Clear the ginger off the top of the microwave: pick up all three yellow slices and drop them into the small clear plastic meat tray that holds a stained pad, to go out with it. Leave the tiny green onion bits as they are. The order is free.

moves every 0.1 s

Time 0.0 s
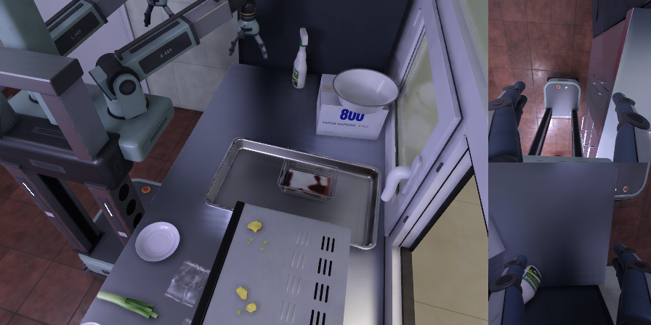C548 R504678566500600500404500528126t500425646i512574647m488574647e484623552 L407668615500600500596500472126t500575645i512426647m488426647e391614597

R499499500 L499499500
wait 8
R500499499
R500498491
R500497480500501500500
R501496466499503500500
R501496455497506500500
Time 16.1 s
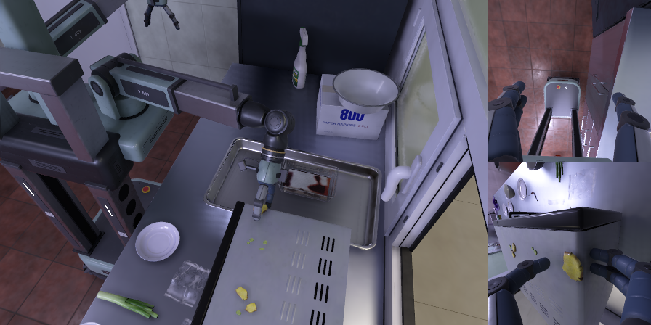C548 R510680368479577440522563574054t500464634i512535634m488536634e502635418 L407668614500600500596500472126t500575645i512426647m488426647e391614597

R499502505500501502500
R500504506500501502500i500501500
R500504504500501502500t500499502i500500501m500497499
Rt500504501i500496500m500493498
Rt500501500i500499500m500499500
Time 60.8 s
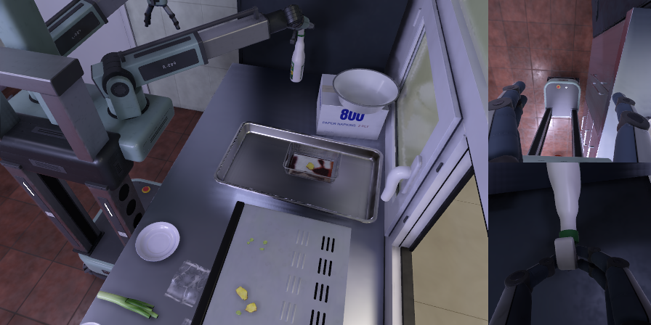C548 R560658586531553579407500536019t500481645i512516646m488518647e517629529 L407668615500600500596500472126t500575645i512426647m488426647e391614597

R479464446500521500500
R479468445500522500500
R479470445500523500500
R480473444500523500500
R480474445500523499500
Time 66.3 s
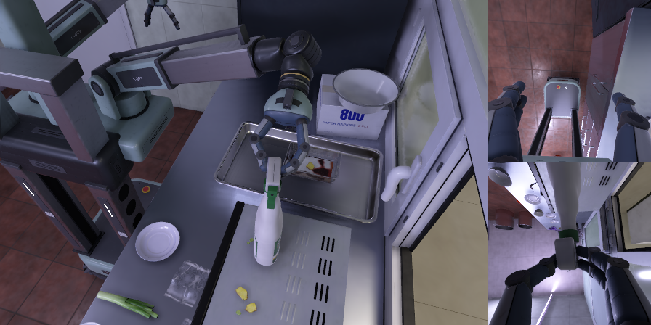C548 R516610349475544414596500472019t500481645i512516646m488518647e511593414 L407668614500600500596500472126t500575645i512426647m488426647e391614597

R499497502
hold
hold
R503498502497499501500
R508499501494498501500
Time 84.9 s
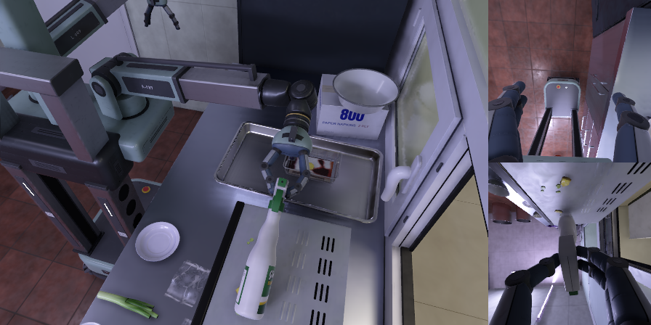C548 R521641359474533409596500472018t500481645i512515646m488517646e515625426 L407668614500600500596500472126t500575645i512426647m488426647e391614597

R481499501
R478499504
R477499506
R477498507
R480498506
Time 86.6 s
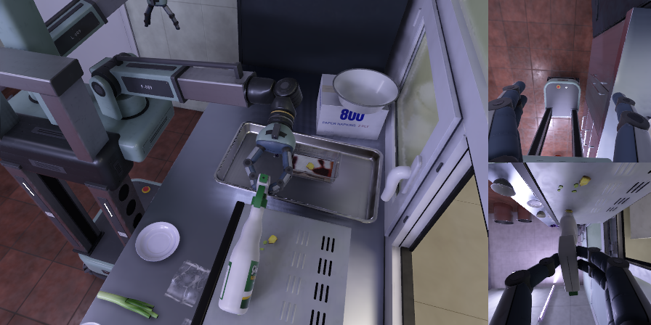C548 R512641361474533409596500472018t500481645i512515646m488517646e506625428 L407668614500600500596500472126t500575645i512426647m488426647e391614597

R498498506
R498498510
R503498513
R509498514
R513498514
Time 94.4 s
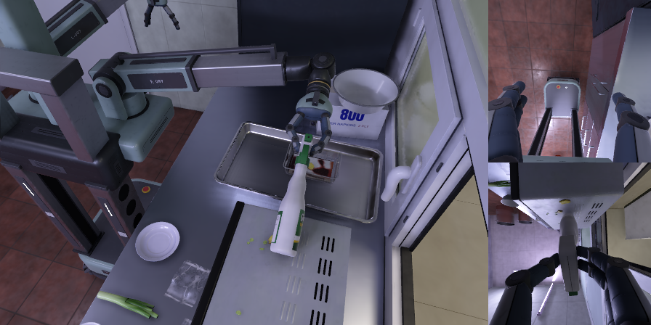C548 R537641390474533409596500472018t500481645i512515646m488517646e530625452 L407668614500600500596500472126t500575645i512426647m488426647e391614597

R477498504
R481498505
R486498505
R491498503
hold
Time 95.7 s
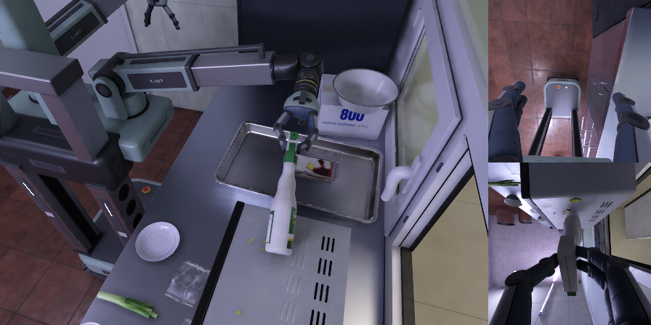C548 R531641392474533409596500473018t500480645i512514645m488516646e523625454 L407668614500600500596500472126t500575645i512426647m488426647e391614597

hold
hold
R495498501
R492499501
R489499502
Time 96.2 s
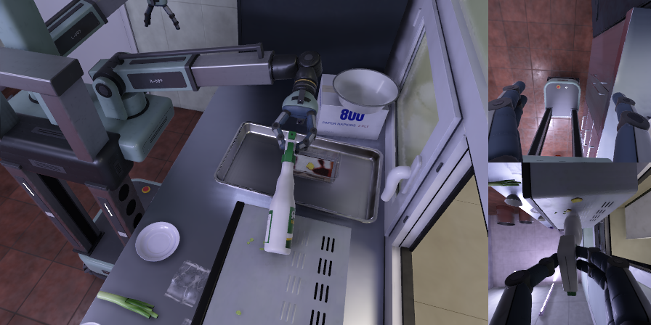C548 R530641392474533409596500473018t500480645i512514645m488516646e522625454 L407668614500600500596500472126t500575645i512426647m488426647e391614597

R489499502
R494498501
R500498500
R508498498
R513498497
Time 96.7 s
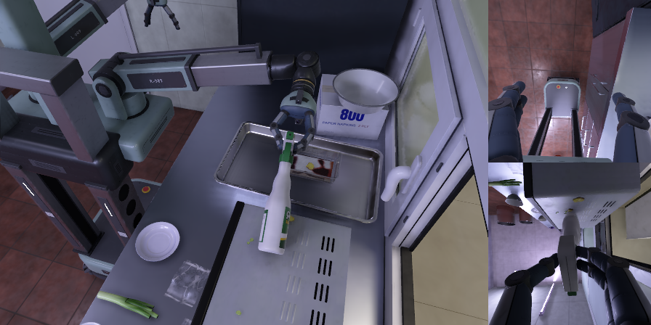C548 R529640392474533409596500473018t500480645i512515645m488516646e521625454 L407668614500600500596500472126t500575645i512426647m488426647e391614597

R514499497
R511499498
R506499499
hold
R500498501
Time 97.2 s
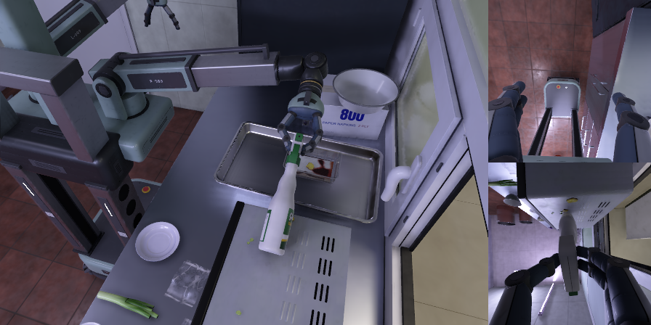C548 R533641391474533409596500472018t500481645i512515646m488517646e525625453 L407668614500600500596500472126t500575645i512426647m488426647e391614597

R499498501501500499500
hold
hold
R501498507
R503498512
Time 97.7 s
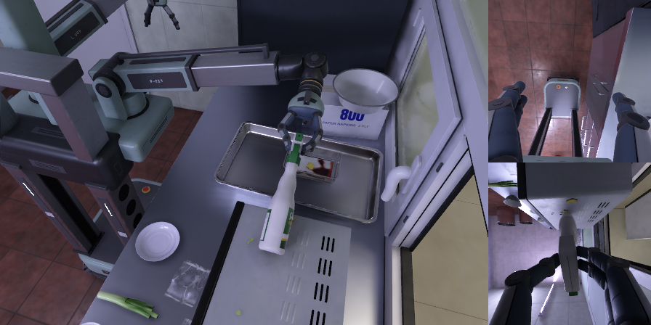C548 R534641392474534410596500472018t500481645i512515646m488517646e526624453 L407668614500600500596500472126t500575645i512426647m488426647e391614597

R505498517
R505498518
R505499517
R504499515
hold
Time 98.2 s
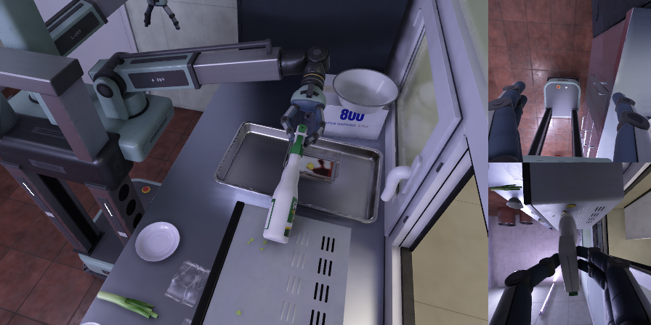C548 R536641399474534410596500472018t500481645i512515646m488517646e528625459 L407668614500600500596500472126t500575645i512426647m488426647e391614597

hold
R499498502
hold
hold
R494499502
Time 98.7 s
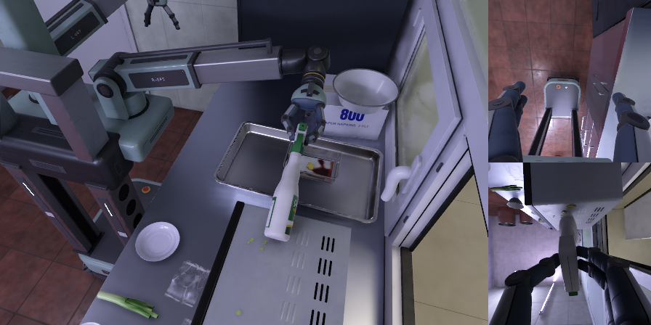C548 R536641400474534410596500472018t500481645i512515646m488517646e528624460 L407668614500600500596500472126t500575645i512426647m488426647e391614597

R490499504
R488498510
R490498515
R492498519
R494498520
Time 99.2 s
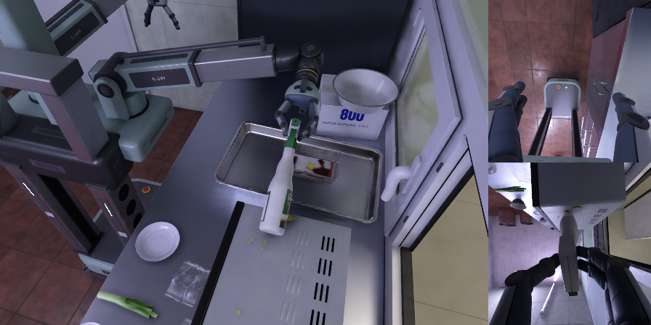C548 R532641405474534409596500472018t500481645i512515646m488517646e524625464 L407668614500600500596500472126t500575645i512426647m488426647e391614597

R495498519
R495498519501501500500
R496499517
R497499513
R498499508
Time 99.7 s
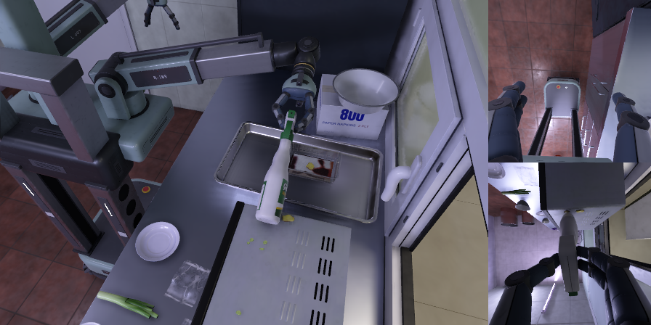C548 R531641411474534410596500472018t500481645i512515646m488517646e523625470 L407668614500600500596500472126t500575645i512426647m488426647e391614597

R498498504
hold
hold
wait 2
Ri500480491m500485495
R499499500
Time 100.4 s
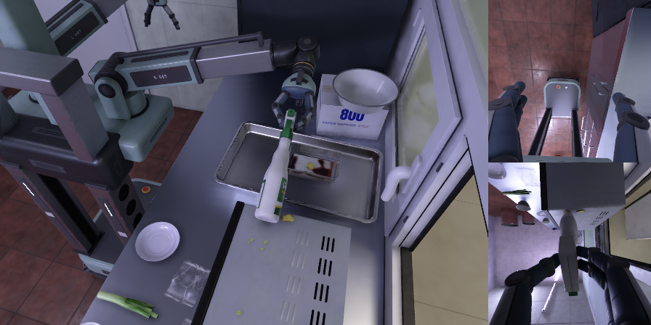C548 R531640412473534410596500472018t500481645i512515646m488517646e523624470 L407668614500600500596500472126t500575645i512426647m488426647e391614597

hold
hold
R500499495
R502499489
R505499483
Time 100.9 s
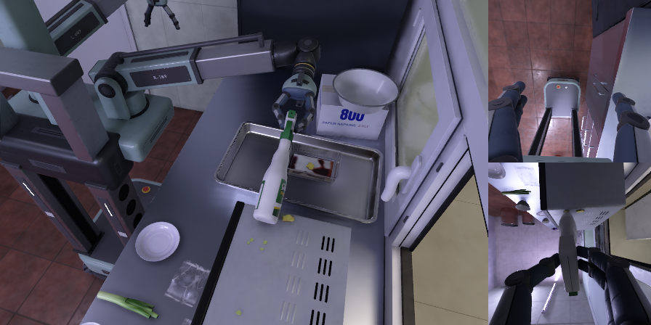C548 R531641410473534410596500472018t500481645i512515646m488517646e523625469 L407668614500600500596500472126t500575645i512426647m488426647e391614597

R509499480
R516499481500499500500
R523498483
R528498484t500521491i500478490m500483494
R527498483
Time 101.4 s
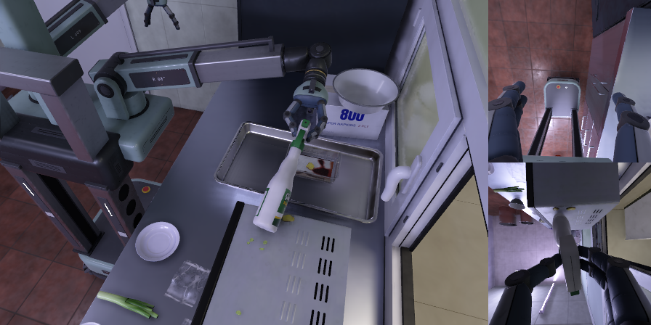C548 R538641403473534410596501472018t500483644i512517647m488518647e531624462 L407668614500600500596500472126t500575645i512426647m488426647e391614597

R514499480i500477489m500481493
R500499477
R489498478
R487498480
R489498485
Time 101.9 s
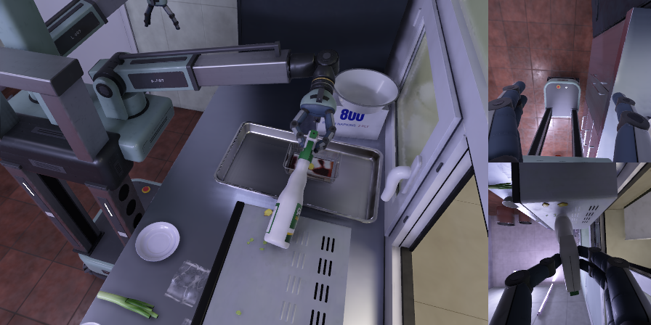C548 R541641393474534410596500472018t500482644i512516647m488518647e533624454 L407668614500600500596500472126t500575645i512426647m488426647e391614597

R492499489
R495499493
hold
R498498500
hold
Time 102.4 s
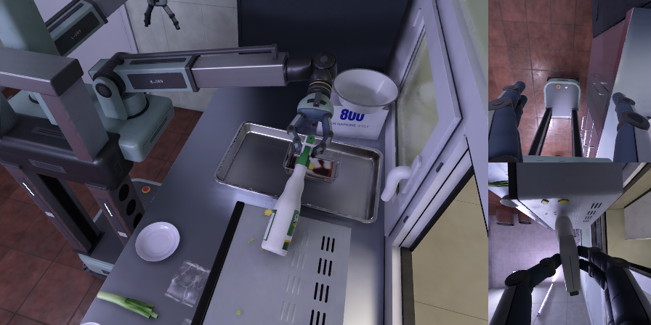C548 R539641390474534410596500472018t500482644i512516647m488518647e531624451 L407668614500600500596500472126t500575645i512426647m488426647e391614597

hold
hold
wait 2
R499498502
hold
hold
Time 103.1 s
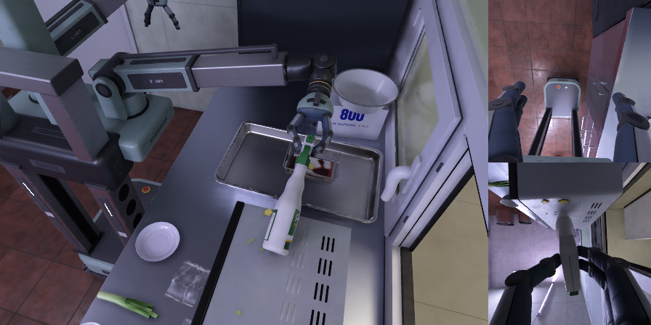C548 R539640390474534409596500472018t500482644i512516647m488518647e531624451 L407668614500600500596500472126t500575645i512426647m488426647e391614597

hold
hold
R498494496
R496488492
R494481487
R492477484
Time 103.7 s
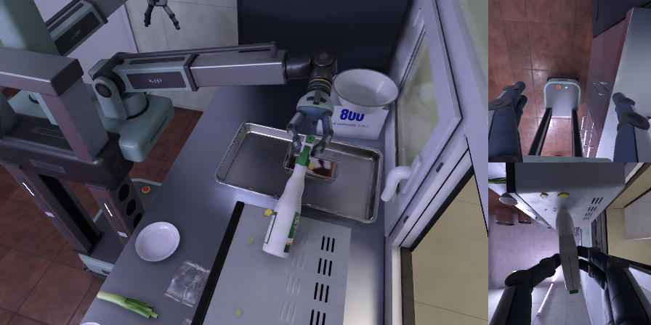C548 R538637387474534410596500472018t500482644i512516646m488518647e530622449 L407668614500600500596500472126t500575645i512426647m488426647e391614597

R491473479
R490471475
R489470472
R487471471499499500500
R487473470499498500500
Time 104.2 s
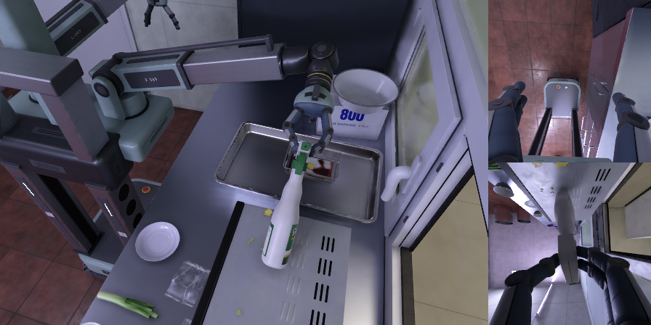C548 R534625375474535410596500473018t500481645i512515645m488517647e527611440 L407668614500600500596500472126t500575645i512426647m488426647e391614597

R486474469498497500500
R486476468498496500500
R486477467498496500500i500481492m500482492
R486477468499495500500
R487477471499494500500
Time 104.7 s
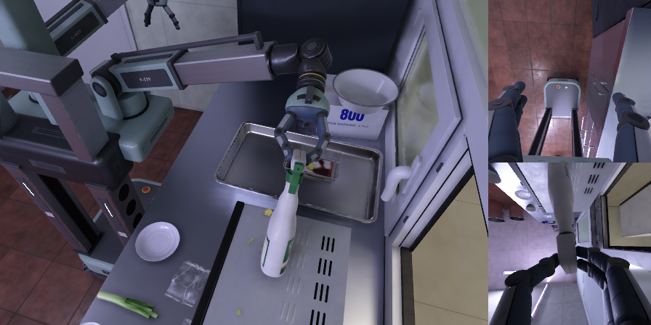C548 R529616360480534408598500479018t500480645i512514645m488516647e520603428 L407668614500600500596500472126t500575645i512426647m488426647e391614597

R489475481499493501500
R492475491499492501500
R496478501499493500500
R498484505498495500500
R499490506498497500500
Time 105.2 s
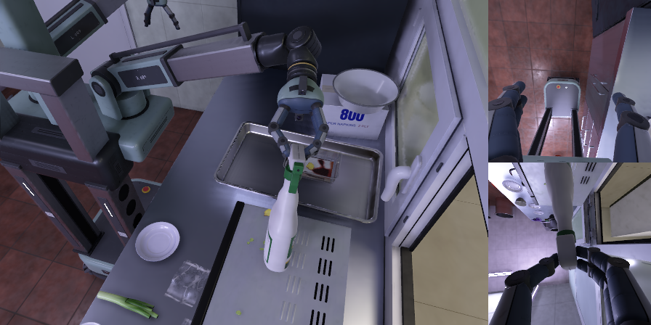C548 R527608357489534407599500488018t500480645i512514645m488516647e513596425 L407668614500600500596500472126t500575645i512426647m488426647e391614597

hold
hold
hold
hold
R500496508501498500500
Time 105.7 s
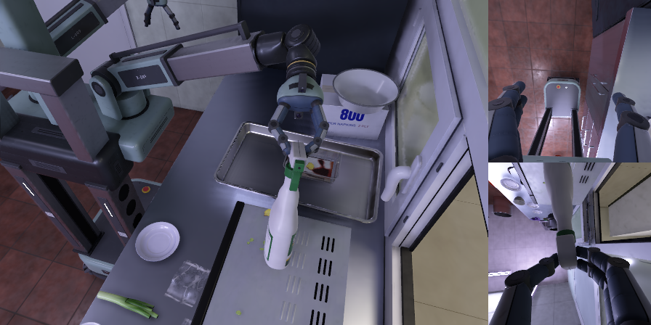C548 R527607357490534406599500489018t500480645i512514645m488516647e512596425 L407668614500600500596500472126t500575645i512426647m488426647e391614597

R502494517502497500500
R504491528504494500500i500482493m500482492
R505490536505492500500
R506489545507489500500
R507489553508486500500
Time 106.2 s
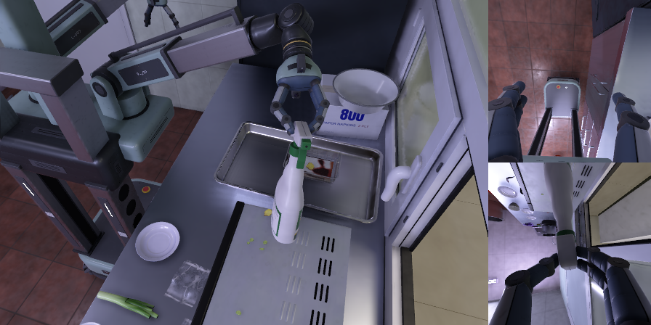C548 R530604371501542409600500501018t500480645i512514645m488516647e509590434 L407668614500600500596500472126t500575645i512426647m488426647e391614597

R508492561507483501500
R509494565506481501500
R508497567505479501500
R507499566505478501500
R505501564504478501500
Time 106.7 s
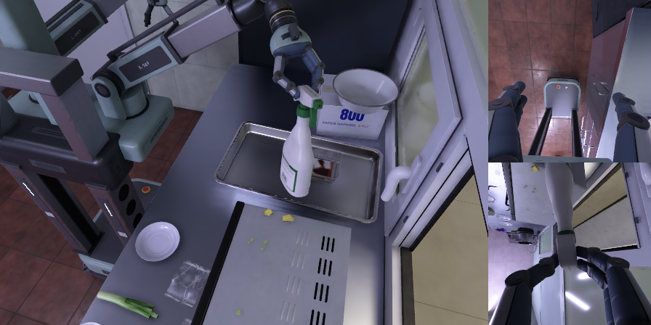C548 R535604400527550418595500531018t500480645i512514645m488516647e498586454 L407668614500600500596500472126t500575645i512426647m488426647e391614597

R504503561504478501500
R503504560504477501500
R503504559503477501500
R503504558502477501500
R503505558502477501500i500483493m500482491
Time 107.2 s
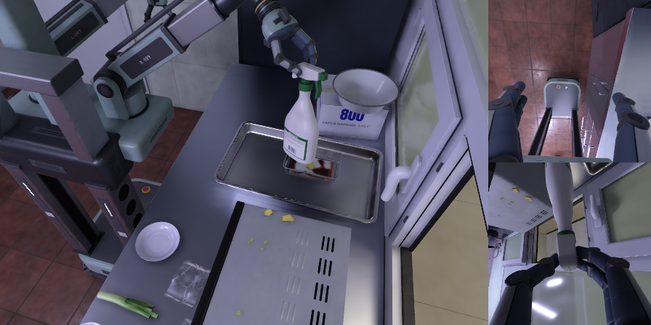C548 R537607426552555435579499562018t500480645i512514645m488516647e486587469 L407668614500600500596500472126t500575645i512426647m488426647e391614597

R502506558502477501500
R502506560502477501500
R502507562502477500500
R502508563502477500500
R501509564501477500500
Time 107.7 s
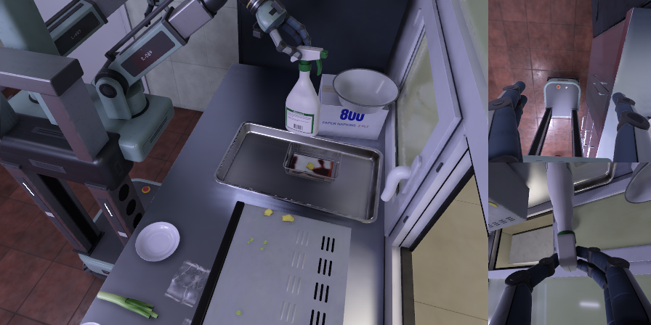C548 R539611454570558458552498585018t500480645i512514645m488516646e477590480 L407668614500600500596500472126t500575645i512426647m488426647e391614597

R500509565501477500500
R499511565501477500500
R498512565501477501500
R498514564501477501500
R498515564501478500500
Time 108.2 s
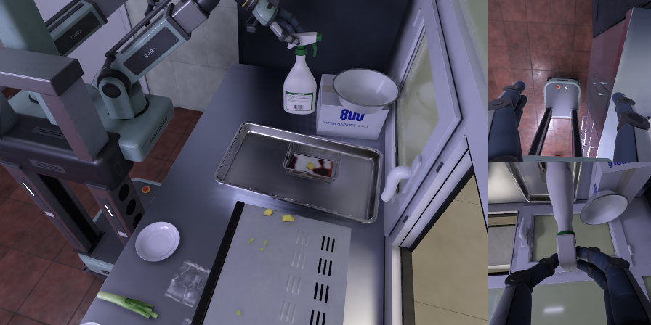C548 R539616480579559483523497597018t500480645i512514645m488516646e471595490 L407668614500600500596500472126t500575645i512426647m488426647e391614597

R498516564501478500500
R498517565501478500500
R499517564501477500500
R500517564501477501500
R502518563501477501500t500523490i500484494
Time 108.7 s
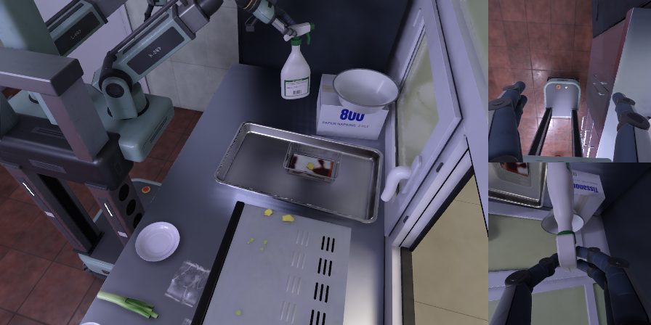C548 R540626512579560514486496599018t500480645i512514645m488516646e470602499 L407668614500600500596500472126t500575645i512426647m488426647e391614597

R503519562502477501500
R505520561502477500500
R507520559501477500500
R509519557501477500500
R511519554501477501500
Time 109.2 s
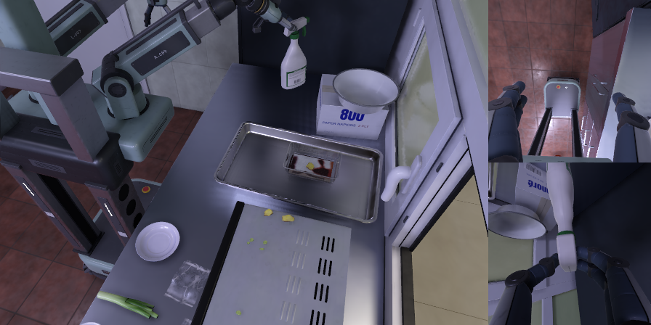C548 R543635539569560541453494588018t500480645i512515645m488516646e477609508 L407668614500600500596500472126t500575645i512426647m488426647e391614597

R512518551501477501500
R512517549500477501500
R512517547500477501500
R512517545501476501500
R512518544501476501500
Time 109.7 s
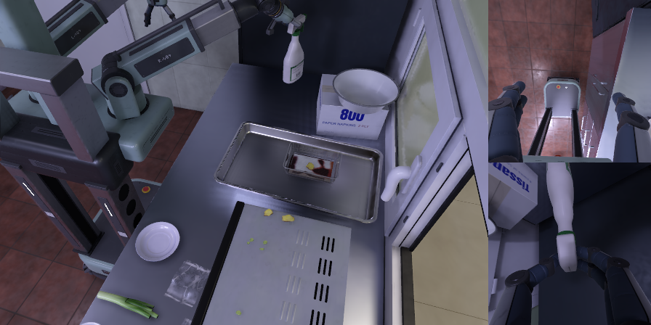C548 R548644561548562562425492566018t500480645i512515645m488516646e494614516 L407668614500600500596500472126t500575645i512426647m488426647e391614597

R512518544501477500500
R513520546500477500500
R513523547500477500500
R514528550500478501500
R514532550500479501500
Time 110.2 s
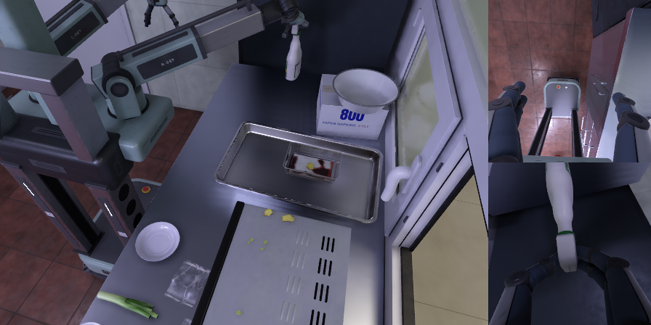C548 R554656583523562575407491536018t500480645i512515645m488516646e514622528 L407668614500600500596500472126t500575645i512426647m488426647e391614597

R514535547500483500500
R513535541500488500500
R512533531501493500500
R511530521501496500500
R509523513
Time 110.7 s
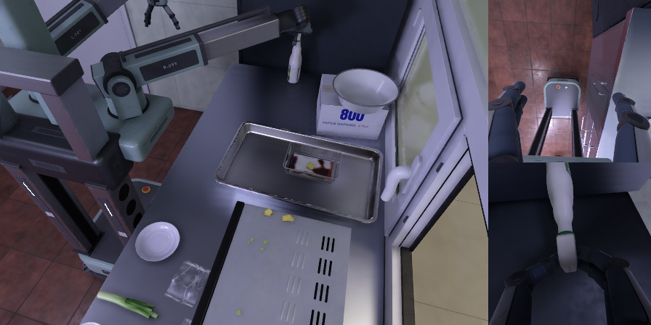C548 R560672598511562578403490522018t500480645i512515645m488516646e529635541 L407668615500600500596500472126t500575645i512426647m488426647e391614597

R506516508500499499500
R503508505500499499500
hold
hold
hold
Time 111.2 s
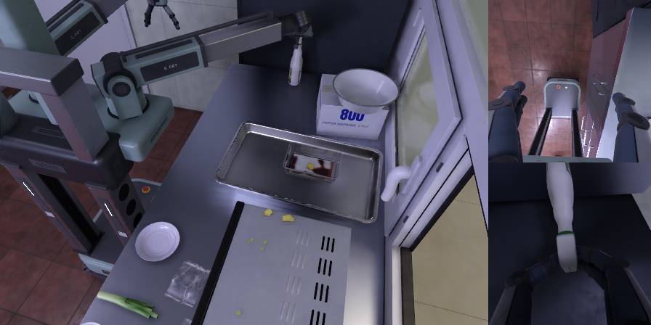C548 R561675600511562578403491520018t500480645i512515645m488516646e532639543 L407668615500600500596500472126t500575645i512426647m488426647e391614597

R499497499
R499497499501500500500
R498498499
R497500498501499500500t500524489i500485495m500481491
R497502498
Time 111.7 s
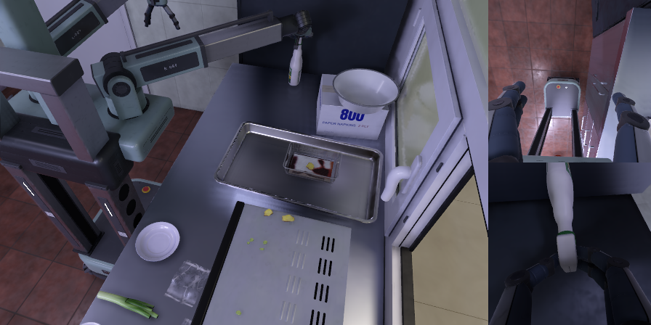C548 R561676600510562578402491520018t500480645i512515646m488516646e531639543 L407668615500600500596500472126t500575645i512426647m488426647e391614597

R497503498501498499500
R497503498
R497503498
R498503499500499500500
R498504500
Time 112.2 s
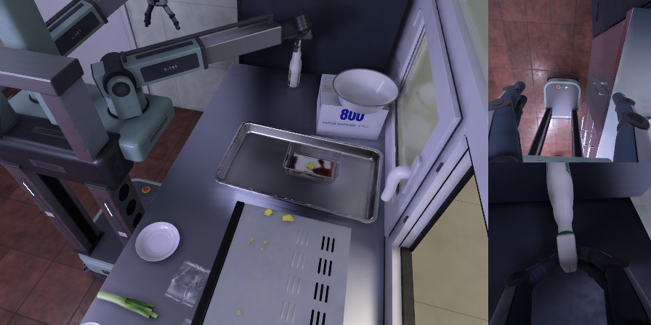C548 R560678599509561579402491518018t500480645i512515646m488516646e531642542 L407668615500600500596500472126t500575645i512426647m488426647e391614597

R499504500
R499497500
hold
hold
R499498500
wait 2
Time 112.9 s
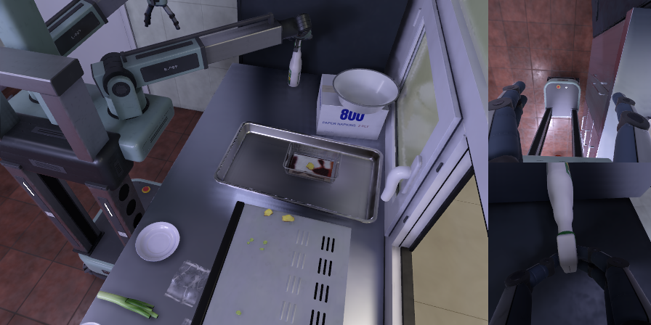C548 R560678599509561578402491518018t500480645i512515646m488516646e532642542 L407668615500600500596500472126t500575645i512426647m488426647e391614597

R499499500t500519492i500488496m500486495
Rt500513496i500494499m500491497
Rt500490505i500513504m500513504
Rt500462506i500540505m500538505
R499499500t500451502i500545503m500551501
Rt500459496i500543496m500542496
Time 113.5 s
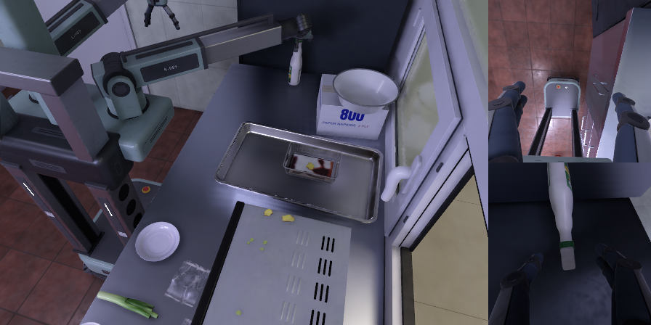C548 R560678599509561579402491518097t500441651i512554652m488557652e532642542 L407668614500600500596500472126t500575645i512426647m488426647e391614597

Rt500477494i500527494m500524494
Rt500488496m500511497
Ri500506498m500505498
hold
Rt500499499
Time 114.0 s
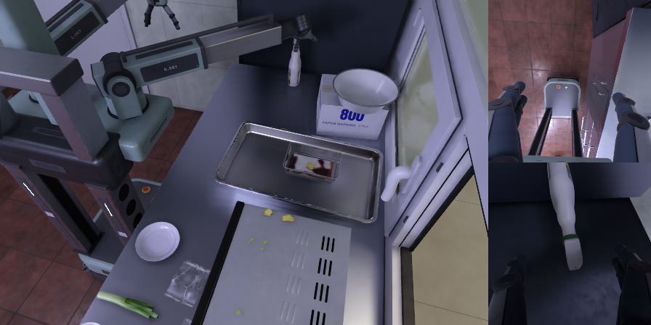C548 R560678599509561579402491518126t500424646i512573647m488573647e532642542 L407668614500600500596500472126t500575645i512426647m488426647e391614597

hold
Rt500501500
hold
hold
hold
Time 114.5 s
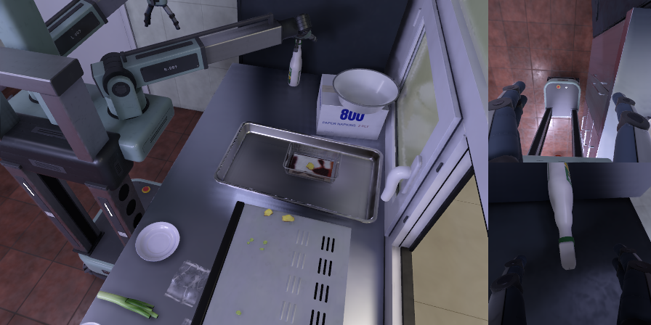C548 R560678599509561579402491518126t500425646i512573647m488574646e532642542 L407668614500600500596500472126t500575645i512426647m488426647e391614597

hold
hold
hold
hold
hold
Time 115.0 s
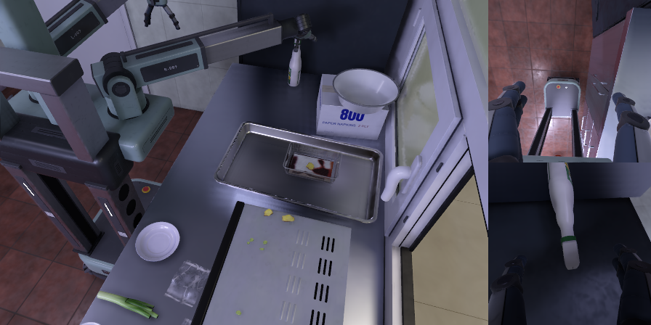C548 R560678599509561579402491518126t500425646i512573647m488574646e532642542 L407668614500600500596500472126t500575645i512426647m488426647e391614597

hold
hold
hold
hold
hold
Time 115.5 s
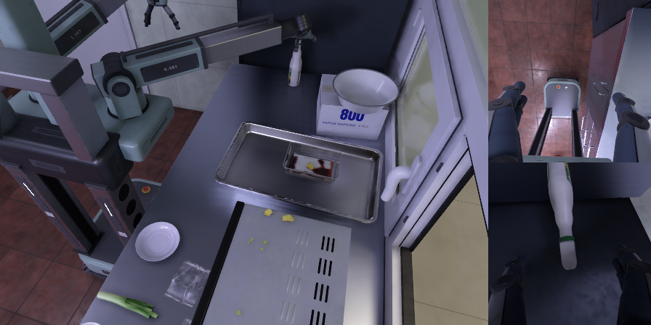C548 R560678599509561579402491518126t500425646i512573647m488574646e532642542 L407668614500600500596500472126t500575645i512426647m488426647e391614597

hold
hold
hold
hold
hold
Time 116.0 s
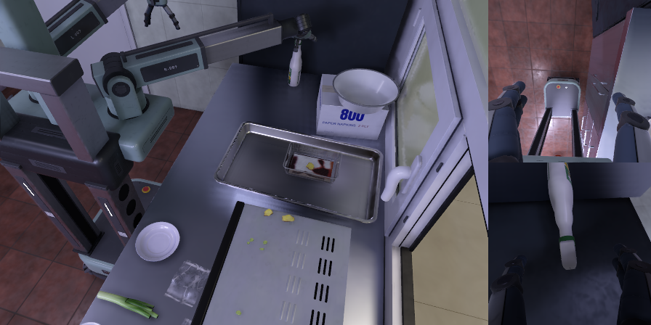C548 R560678599509561579402491518126t500425646i512573647m488574646e532642542 L407668614500600500596500472126t500575645i512426647m488426647e391614597

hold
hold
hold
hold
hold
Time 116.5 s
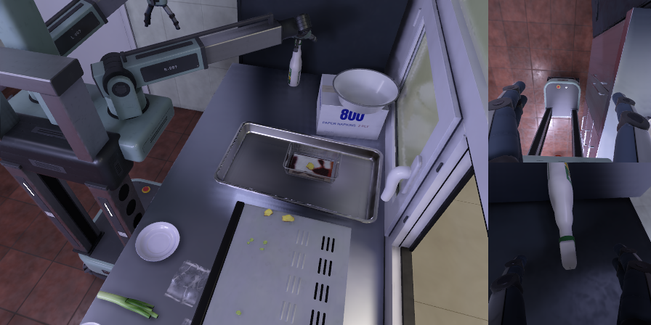C548 R560678599509561579402491518126t500425646i512573647m488574646e532642542 L407668614500600500596500472126t500575645i512426647m488426647e391614597

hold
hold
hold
R498493492t500504500i500495500m500495500
R496488482t500512500i500488500m500487500
